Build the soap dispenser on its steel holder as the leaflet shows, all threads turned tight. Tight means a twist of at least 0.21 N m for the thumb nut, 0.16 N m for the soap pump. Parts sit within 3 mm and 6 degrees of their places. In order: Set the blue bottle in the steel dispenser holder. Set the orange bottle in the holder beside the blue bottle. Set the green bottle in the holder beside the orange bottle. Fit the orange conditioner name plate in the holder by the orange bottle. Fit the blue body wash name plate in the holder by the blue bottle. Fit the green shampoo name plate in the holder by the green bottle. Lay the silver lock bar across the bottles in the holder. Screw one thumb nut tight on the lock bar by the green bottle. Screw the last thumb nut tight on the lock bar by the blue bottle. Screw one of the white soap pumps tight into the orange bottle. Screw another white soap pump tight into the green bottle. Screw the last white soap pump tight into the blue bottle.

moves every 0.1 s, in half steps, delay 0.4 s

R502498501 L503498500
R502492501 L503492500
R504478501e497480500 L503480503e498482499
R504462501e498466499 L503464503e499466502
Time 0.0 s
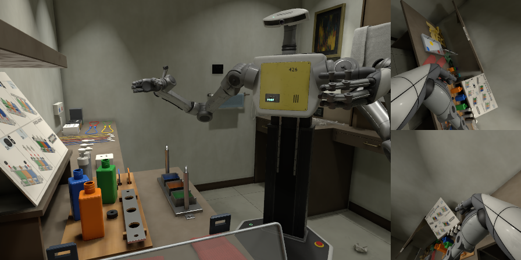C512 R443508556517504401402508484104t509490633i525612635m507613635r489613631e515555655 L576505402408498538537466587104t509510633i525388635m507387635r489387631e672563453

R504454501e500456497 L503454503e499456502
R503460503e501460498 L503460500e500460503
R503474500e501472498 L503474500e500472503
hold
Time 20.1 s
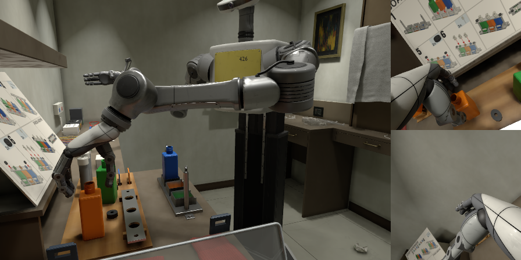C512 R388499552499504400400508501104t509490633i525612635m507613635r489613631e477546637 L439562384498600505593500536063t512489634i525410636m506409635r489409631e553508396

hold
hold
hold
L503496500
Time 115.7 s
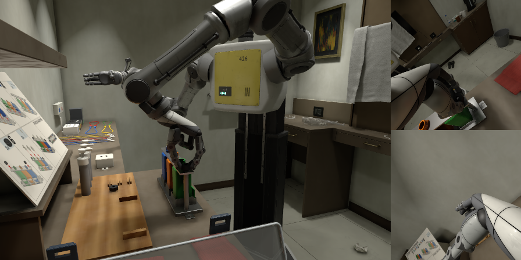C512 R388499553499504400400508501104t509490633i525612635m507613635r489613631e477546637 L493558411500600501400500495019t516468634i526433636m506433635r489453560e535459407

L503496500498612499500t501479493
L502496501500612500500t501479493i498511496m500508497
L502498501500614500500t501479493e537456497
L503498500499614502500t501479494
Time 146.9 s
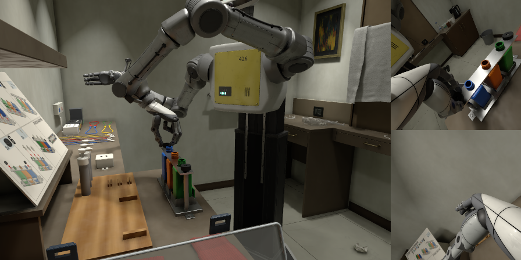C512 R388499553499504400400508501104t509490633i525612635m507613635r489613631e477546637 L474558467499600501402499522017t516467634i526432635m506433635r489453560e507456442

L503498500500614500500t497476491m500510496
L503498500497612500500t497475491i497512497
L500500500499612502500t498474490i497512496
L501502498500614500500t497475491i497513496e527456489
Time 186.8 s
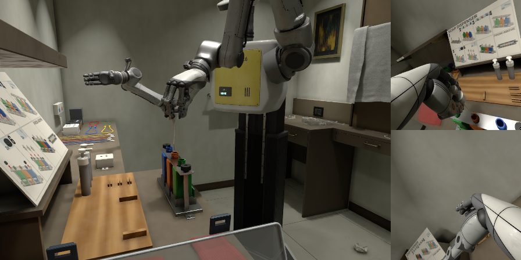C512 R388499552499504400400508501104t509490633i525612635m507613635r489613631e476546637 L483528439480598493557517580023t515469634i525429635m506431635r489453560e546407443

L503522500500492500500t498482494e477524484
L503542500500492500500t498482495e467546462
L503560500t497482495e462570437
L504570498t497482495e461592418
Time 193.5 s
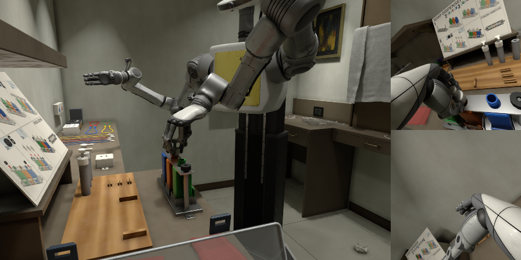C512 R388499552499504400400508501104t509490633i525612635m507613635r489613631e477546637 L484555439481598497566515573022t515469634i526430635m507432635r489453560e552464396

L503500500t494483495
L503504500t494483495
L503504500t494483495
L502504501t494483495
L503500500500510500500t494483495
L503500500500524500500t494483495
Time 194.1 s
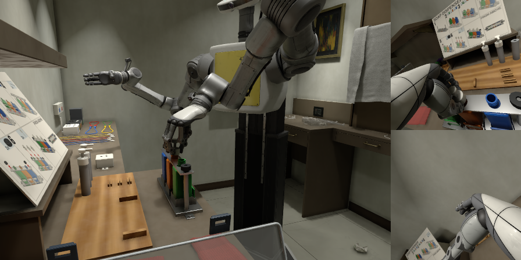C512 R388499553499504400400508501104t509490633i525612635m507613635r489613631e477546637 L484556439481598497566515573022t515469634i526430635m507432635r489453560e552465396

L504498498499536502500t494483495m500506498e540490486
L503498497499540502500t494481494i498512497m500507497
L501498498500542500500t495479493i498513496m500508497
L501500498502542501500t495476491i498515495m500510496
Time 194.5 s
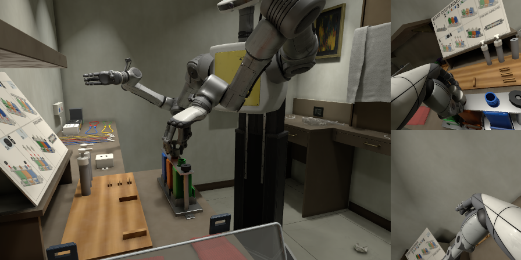C512 R388499553499504400400508501104t509490633i525612635m507613635r489613631e477546637 L484557439481598497568515572023t515469634i526429635m507432636r489453560e553465395

L501498498502542501500t496475491
L501498498502540501500t495479493i498513496m500508497e542494491
L501498498502540501500t494482495i497512497m500507498
L501498498502542501500t495479493i497513496m499508497
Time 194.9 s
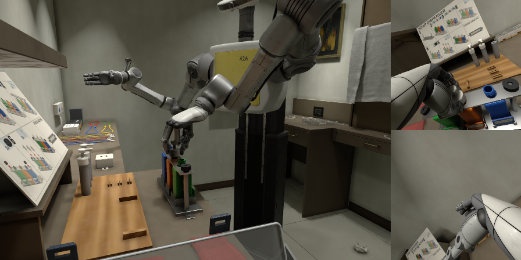C512 R389499553499504400400508501104t509490633i525612635m507613635r489613631e477546637 L484557438482598502585515551022t515469634i526429635m507432635r489453560e561463393

L503498500500532503500t494484495i498511497m500506498
Lt494484495
Lt494484496
Lt494485496i498510497
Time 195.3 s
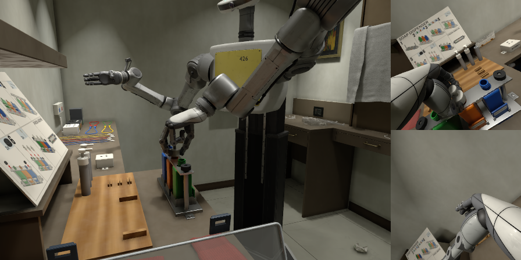C512 R388499553499504400400508501104t509490633i525612635m507613635r489613631e477546637 L484557438483598508597515521022t515469634i526429635m507432636r489453560e572462390

Lt494486496m500505498
L502500501500500500500t497493498i499504499m500502499
Lt500500499i501500500m500501500
Lt500501500i500499500m500499500
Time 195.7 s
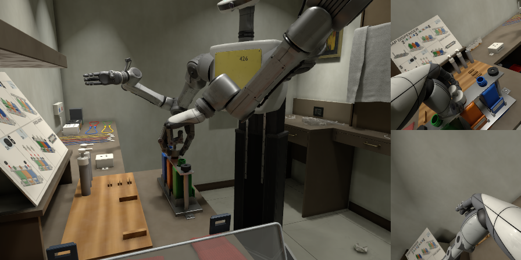C512 R388499553499504400400508501104t509490633i525612635m507613635r489613631e477546637 L484557438483598510598516511023t515469634i527429635m507432636r489453560e574463390

Li500499500
Li499499500m500498500
Lt500501500i500498500m500498500
Lt499505500i500495500m500494500r500501501
L503498500t499509500i499492500m500488500r500502505
Lm500490500r500501506
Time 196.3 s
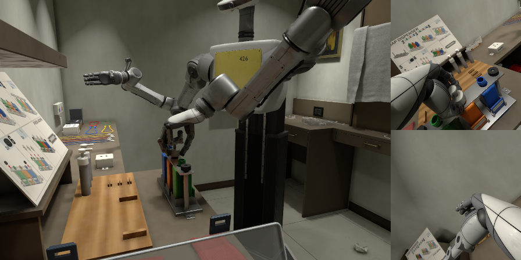C512 R388499552499504400400508501104t509490633i525612635m507613635r489613631e477546637 L483557438484598510598515511026t515472634i527428636m507430636r489453560e574463390

Lt499503500m500495500r500501506
Lr500501505
Lr500502505
L502494501498496496500r500501503
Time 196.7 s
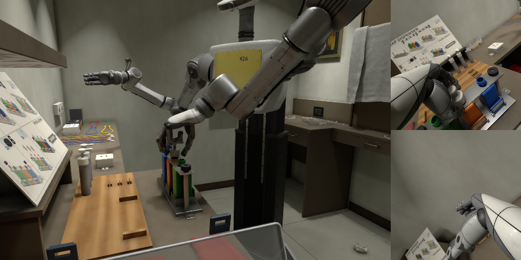C512 R388499553499504400400508501104t509490633i525612635m507613635r489613631e477546637 L483557438483598510598515511043t514479634i526420636m507419636r489455565e574463390

L501486506495488491500
L499470507492482485500e442422538
L498452506490480484500m500501500e445400550
L498446506491480482500e451394558
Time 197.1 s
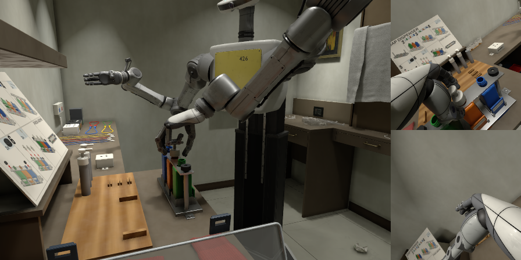C512 R388499553499504400400508501104t509490633i525612635m507613635r489613631e477546637 L484557438484598510598515511044t514479634i526419636m507418636r489457570e574463390

L501452506493480484500e455402564
L502476504495486488500e462438546
L503510500
L503534500497498497500
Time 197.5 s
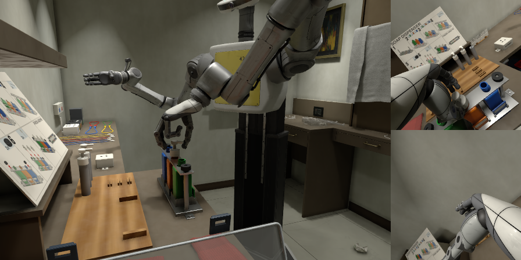C512 R388499553499504400400508501104t509490633i525612635m507613635r489613631e477546637 L483550439493600504597506523044t514479634i526419636m507419636r489457571e565449396

L503542497
L502534501500500500500
L503522503
L503510503
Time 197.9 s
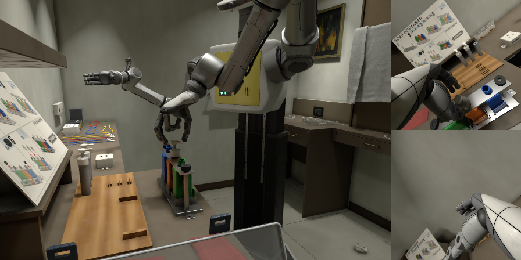C512 R388499553499504400400508501104t509490633i525612635m507613635r489613631e477546637 L483549439500600500595500531044t514479634i526419636m507419636r489457571e558440403

L503504500
hold
hold
Li500501500m500501500
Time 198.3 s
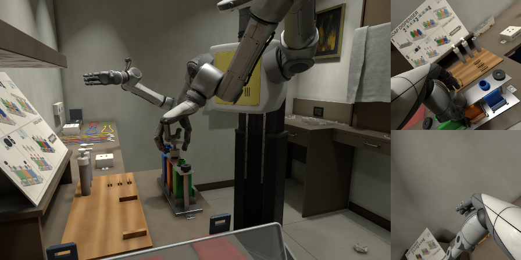C512 R388499552499504400400508501104t509490633i525612635m507613635r489613631e477546637 L483555439500600500595500531044t514479634i526419636m507419636r489457571e556445401

Lt501496500i500505500m500505500
L506498499t501493500i500508500m500508500
Lt502490500
Lt501491500i500506499m500506499
Lt501497500i500506499m500505499
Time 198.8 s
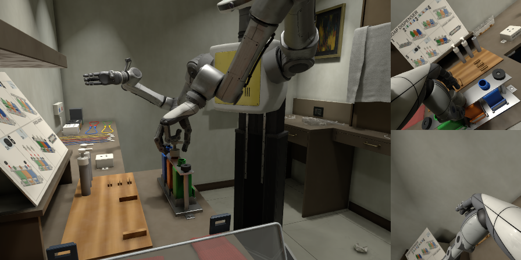C512 R388499553499504400400508501104t509490633i525612635m507613635r489613631e477546637 L483555439500600500595500531043t514479634i526420636m507420636r489457571e555445401

L503498500500508500500t500496499i499504500
L503498500500544500500t502481494i498509498m499511496r500500498e527502489
L503500500500586500500t504467487i497515495m499516493r500500497
L504500498502608501500t504465485i498516494m499517492r500500497
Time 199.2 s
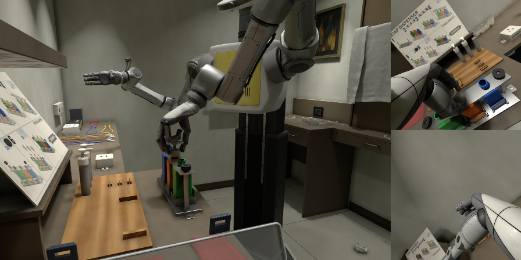C512 R388499553499504400400508501104t509490633i525612635m507613635r489613631e477546637 L483555439500600500595500531026t515470634i526429635m507428636r489457571e556445401

L504498498502614501500t504464485i498517494m499518492r500500497
L504500498502614501500t503468487i498516495m499517493r500500497
L503500500500616500500t503470489i498514496m499516494r500500497e473526498
L503498500500614500500t502474491i498512496m500514495r500499497
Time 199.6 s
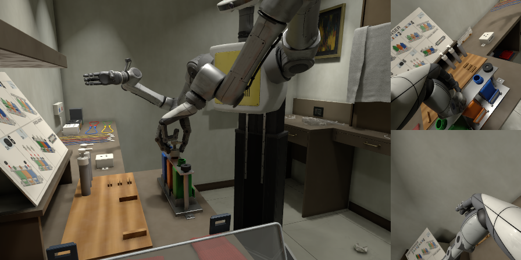C512 R389499553499504400400508501104t509490633i525612635m507613635r489613631e477546637 L483555439500600500600499491022t515468634i525431635m507430635r489457569e561446399

L504500498501614498500t501478493i498510497m500512496r500499497
L501500498501614498500t501482494i498509497m500510496r500499497
L501500498501616498500t500484496i499507498m500509497
L503500500498614499500t500486496i499507498m500508497r500499498e403522544
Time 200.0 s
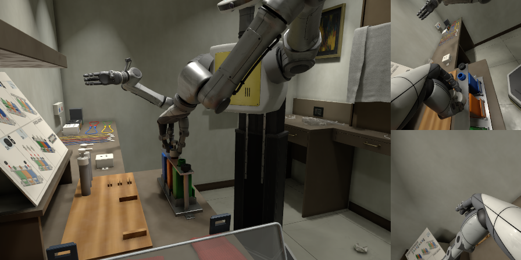C512 R388499553499504400400508501104t509490633i525612635m507613635r489613631e477546637 L484555439499600499554500416021t516468634i526431635m506430635r489456564e559451397

L502500501498614499500t500485496
L502500501498614499500t500484495r500498499
L502500501498614499500t500482495i499508498m500509497e415506565
L502500501498614499500t500481494
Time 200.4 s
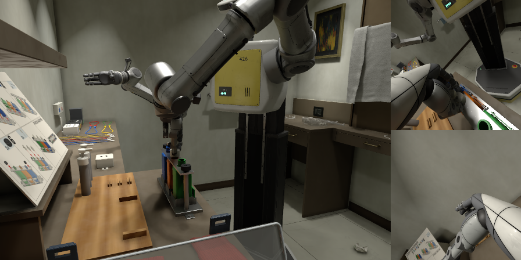C512 R388499553499504400400508501104t509490633i525612635m507613635r489613631e477546637 L484555439499600501487500401022t515469634i526431635m506430636r489455561e548456400

L502500501498614499500t500480494i499509497m500510496
L502500501498614499500t500480494
L502500501497614500500t500481494e456470562
L502500501497616500500t500480494
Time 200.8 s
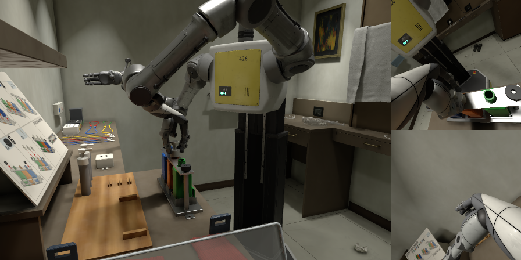C512 R388499553499504400400508501104t509490633i525612635m507613635r489613631e477546637 L483555438499600501414500449022t515469634i526431635m506430636r489453560e528457414

L503500503497614500500t500479493
L503500503498614499500t500478493i498509497m500510496
L503498500498614499500t500478493e496454536
L504500501497614500500t500478492m500511496
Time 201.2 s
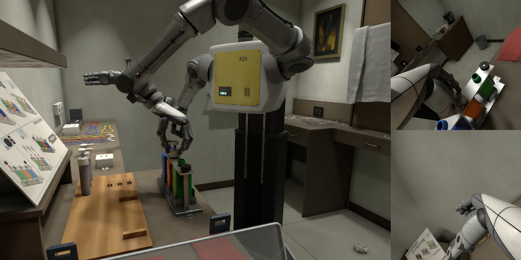C512 R388499553499504400400508501104t509490633i525612635m507613635r489613631e477546637 L483555439499600501404499528022t515469634i526431635m506430635r489453560e520452425

L503500503499612502500t500477492i499510497
L504500501500612500500t500476492
L504500501500614500500t500476492e528460500
L504498501499612502500t500477492
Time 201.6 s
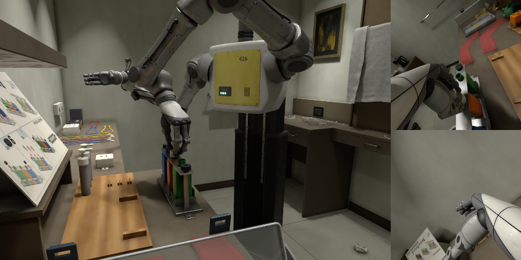C512 R388499553499504400400508501104t509490633i525612635m507613635r489613631e477546637 L483556439500600500454500589022t515469634i525431635m506430635r489453560e519442431

L504498501499604502500t500477492
L504500501500568500500t499477492
L504500501500528500500t499477493
Lt499478493
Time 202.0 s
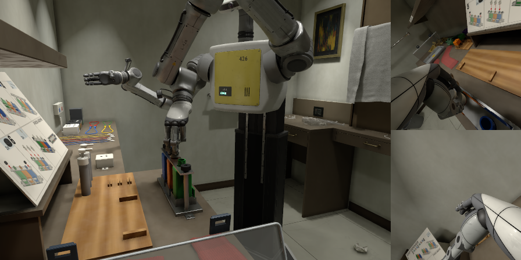C512 R389499553499504400400508501104t509490633i525612635m507613635r489613631e477546637 L483556439500600500523500597022t515469634i526431635m507430635r489453560e524436431

Lt499478493
Lt499483495i498507498m500508497
Lt500494498i499502499m500503499
Lt500501500i500499500m500499500
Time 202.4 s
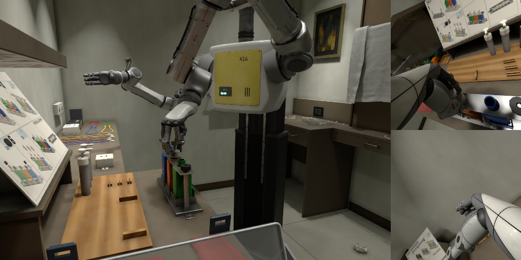C512 R388499553499504400400508501104t509490633i525612635m507613635r489613631e477546637 L483556439500600500559500580022t515469634i526431635m507430635r489453560e529432428

hold
Lm500499500
Lt500501500i500499500m500499500
Lt500503500i500497500m500497500
L503498500t499507500i500492500m500493500r500501503
L503498500t499508500i500491500m500491500r500503506
Lm500494500r500503507
Lt500502500i499497500m500498500r500502507
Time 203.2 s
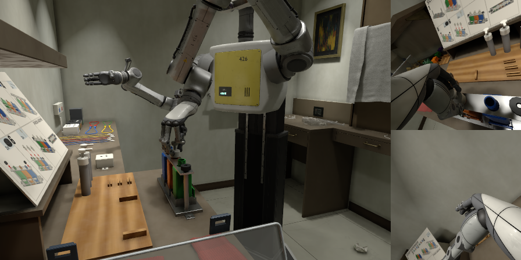C512 R388499553499504400400508501104t509490633i525612635m507613635r489613631e477546637 L483556439500600500559500581026t515471634i526429635m507428635r489453560e529432428

hold
L503494500r500500503
L503476500
L503454500r500500501
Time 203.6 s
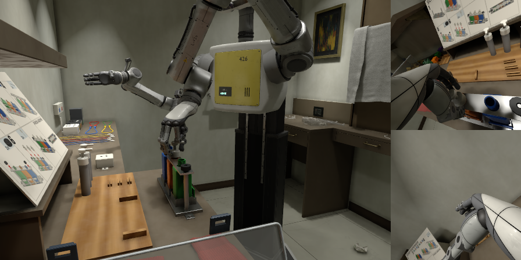C512 R388499553499504400400508501104t509490633i525612635m507613635r489613631e477546637 L483556439500600500559500581043t514479634i526420635m507419636r489456566e529432428

L503442500e531454513
L504444501500494500500e527456517
L503464500500458500500e495480525
L500486500500418500500e463508532
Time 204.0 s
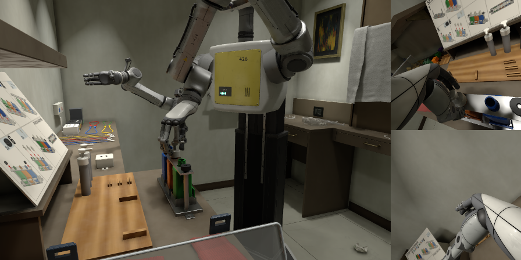C512 R388499552499504400400508501104t509490633i525612635m507613635r489613631e477546637 L483553439500600500559500581043t514479634i525419635m507419635r489457571e532428429

L500498500500396500500e449528530
L502502501500390500500
L504500501500390500500
L506500499501392498500e462544502
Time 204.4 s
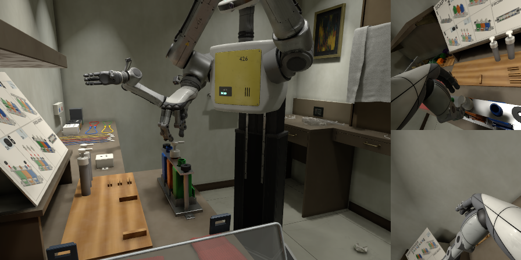C512 R389499553499504400400508501104t509490633i525612635m507613635r489613631e477546637 L483544439500600500550500587043t514479634i525419635m507419635r489457571e535422432

L504500498501392498500
L503502500500392500500
L503502500500392500500
L503500500500392500500e493544471
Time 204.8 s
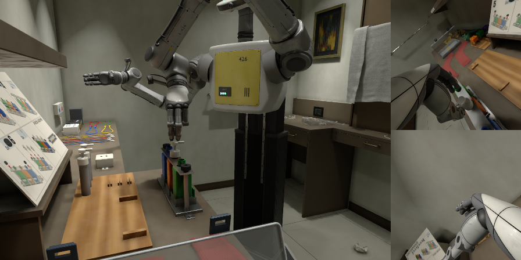C512 R388499553499504400400508501104t509490633i525612635m507613635r489613631e477546637 L483543439500600500467500594043t514479634i525419635m507419635r489457571e524431436

L503500500500392500500e504550454
L504500498500392500500
L504502498502392501500
L504500498502392501500e541536435
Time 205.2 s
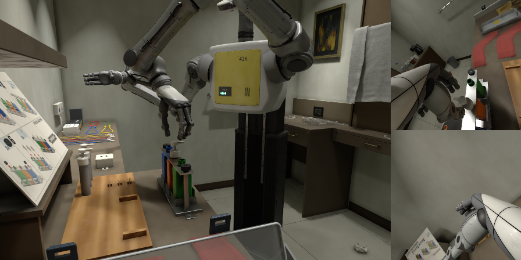C512 R388499553499504400400508501104t509490633i525612635m507613635r489613631e477546637 L483543439500600500411500545043t514479634i525419635m507419635r489457571e521439431

L506500499502392501500e556540424
L506500499502392501500
L506500499502390501500
L504500501502390501500
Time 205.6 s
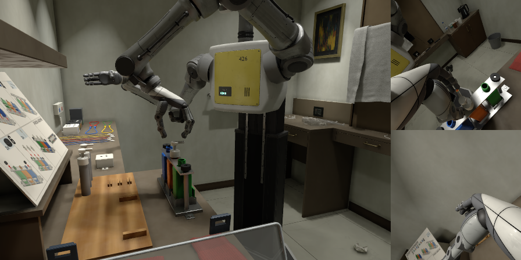C512 R388499552499504400400508501104t509490633i525612635m507613635r489613631e477546637 L483544439500600499402500479043t514479634i525419635m507419635r489457571e525446423

L504500501502392501500
L506500499502392501500e582484461
L504498498502390501500
L504498498500390503500
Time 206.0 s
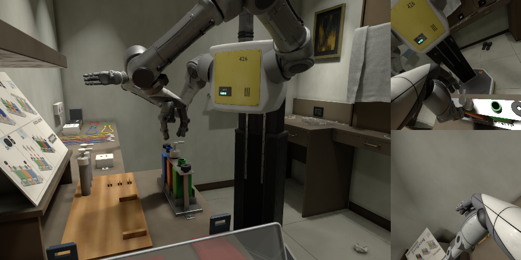C512 R389499552499504400400508501104t509490633i525612635m507613635r489613631e477546637 L483544439500600499453499412043t514479634i525419635m507419635r489457571e541449407

L504498501500392503500
L506498502500392503500
L504498501500392503500
L504502501500398503500
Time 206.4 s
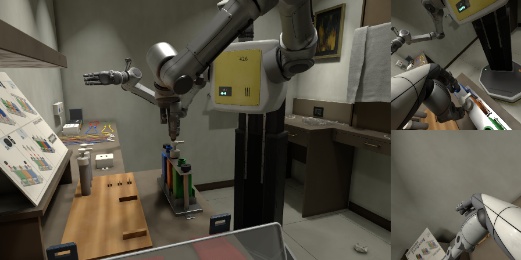C512 R389499553499504400400508501104t509490633i525612635m507613635r489613631e477546637 L483544439501600500528499404043t514479634i525419635m507419635r489457571e558444400

L507522501499434502500
L507542501
L506552499
L503544500
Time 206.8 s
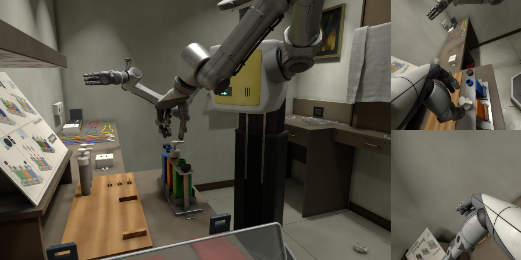C512 R389499552499504400400508501104t509490633i525612635m507613635r489613631e477546637 L483544439501600500582500443043t514479634i525419635m507419635r489457571e565439401

L504530501
L505518504
hold
hold
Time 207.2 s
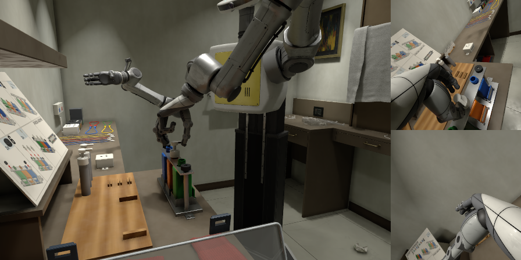C512 R388499552499504400400508501104t509490633i525612635m507613635r489613631e476546637 L483552439501600500595499469043t514479634i525419635m507419635r489457571e564444399

hold
L501500498t500499500i500501500m500502500
Lt501495500i500504500m500506500
L501498498t501492500i500508500m500509500
